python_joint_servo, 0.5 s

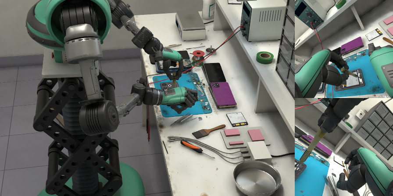R joints 8 40 -67 108 119 61 -79, 399 -95 817, 62 1 -79, 79 2 62, 16, tips 17 25 106, 17 68 107, 6 44 74, -10 41 66, -21 39 60. L joints 32 23 -74 120 -7 -105 87, 350 5 894, 8 1 -100, -96 -27 -8, 5, tips 15 -38 124, 23 -57 125, 6 -58 125, -10 -43 56, -22 -42 51. Torso joints 342. Base. Camera 75 -1509 1888, 9 81 -58, 99 -12 -1
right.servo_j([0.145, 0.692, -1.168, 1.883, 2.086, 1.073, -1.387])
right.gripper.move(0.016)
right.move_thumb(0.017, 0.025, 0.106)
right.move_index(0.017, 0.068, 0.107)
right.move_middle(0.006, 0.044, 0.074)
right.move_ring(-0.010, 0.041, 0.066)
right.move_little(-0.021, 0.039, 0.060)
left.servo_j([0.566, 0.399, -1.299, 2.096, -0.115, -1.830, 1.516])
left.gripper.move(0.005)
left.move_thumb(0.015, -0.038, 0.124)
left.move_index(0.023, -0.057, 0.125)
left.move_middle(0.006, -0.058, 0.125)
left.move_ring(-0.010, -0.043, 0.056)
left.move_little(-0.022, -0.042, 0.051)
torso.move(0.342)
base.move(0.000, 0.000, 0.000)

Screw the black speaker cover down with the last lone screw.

right.move_thumb(0.017, 0.025, 0.107)
right.move_index(0.017, 0.068, 0.108)
left.servo_j([0.563, 0.406, -1.299, 2.109, -0.117, -1.836, 1.516])
left.gripper.move(0.000)
left.move_thumb(0.015, -0.048, 0.120)
left.move_index(0.022, -0.052, 0.123)
left.move_middle(0.006, -0.052, 0.122)
left.move_ring(-0.011, -0.042, 0.057)
left.move_little(-0.021, -0.041, 0.051)
